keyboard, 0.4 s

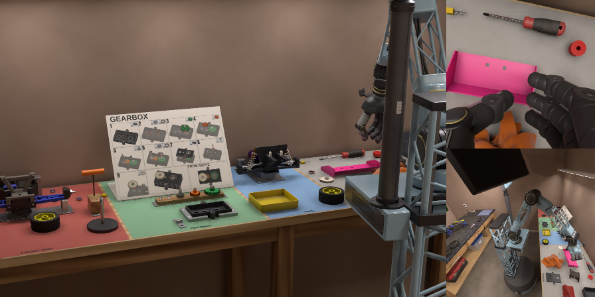R 560 700 2492, -11 97 24, 88 -2 48, 16, tips 0 -21 174, 30 18 177, 0 18 177, -30 18 177. Base. Camera 1720, 0 29 96, 100 0 0

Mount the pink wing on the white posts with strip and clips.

> d34 f26 w6 e7 j1 z3 thumb 0 -9 4 index 0 7 2 middle 0 7 2 ring 0 7 2
